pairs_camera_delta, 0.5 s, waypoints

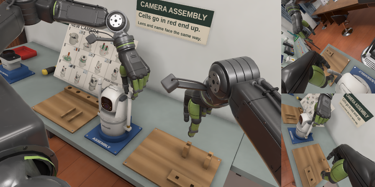R 123 78 570, -7 83 55, -3 -55 83, 24, tips 15 20 125, 15 74 126, 6 44 74, -10 41 66, -21 39 59. L -33 0 726, -7 83 56, -60 -49 64, 10, tips 15 -29 124, 16 -65 125, 7 -43 73, -10 -41 63, -22 -40 58. Base. Camera 608, 7 -83 -55

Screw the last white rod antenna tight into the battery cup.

R: position x=+0 y=+0 z=+0 grip=-1 thumb thumb_x=+0 thumb_y=+0 thumb_z=+0 index index_x=+0 index_y=+0 index_z=+0 middle middle_x=+0 middle_y=+0 middle_z=+0 ring ring_x=+0 ring_y=+0 ring_z=+0 little little_x=+0 little_y=+0 little_z=+0 | L: position x=+1 y=+0 z=-1 rotation rx=+2.5 ry=-36.4 rz=-24.5 thumb thumb_x=+0 thumb_y=+0 thumb_z=+0 index index_x=+0 index_y=+0 index_z=+0 middle middle_x=+0 middle_y=+0 middle_z=+1 ring ring_x=+0 ring_y=+1 ring_z=+2 little little_x=+1 little_y=+1 little_z=+1 | base forward=+0 left=+0 turn_left=+0.0
